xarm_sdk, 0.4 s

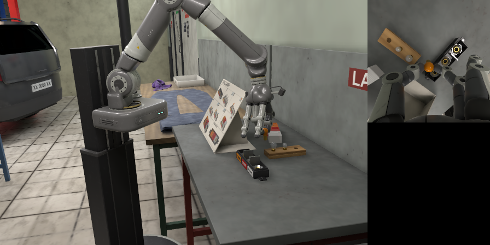R 578 235 140, 16 -7 -98, -14 -99 5, 20, tips 0 -23 175, 30 103 173, 0 21 177, -30 103 173. Base. Camera 1048 -925 533, -58 77 -28, 81 58 -6
arm.set_servo_cartesian([578.3, 235.2, 139.7, 177.1, -9.9, -7.5])
arm.set_gripper_position(114)
arm.move_thumb(0.0, -22.7, 175.4)
arm.move_index(30.3, 102.9, 173.5)
arm.move_middle(0.0, 21.0, 177.3)
arm.move_ring(-30.3, 102.9, 173.5)
base.move(0.0, 0.0, 0.0)

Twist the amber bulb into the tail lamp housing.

arm.set_servo_cartesian([511.0, 205.4, 99.7, 182.2, -0.6, -14.4])
arm.set_gripper_position(32)
arm.move_thumb(0.0, -13.0, 172.5)
arm.move_index(30.3, 107.9, 170.0)
arm.move_middle(0.0, 7.7, 172.3)
arm.move_ring(-30.3, 107.9, 170.0)
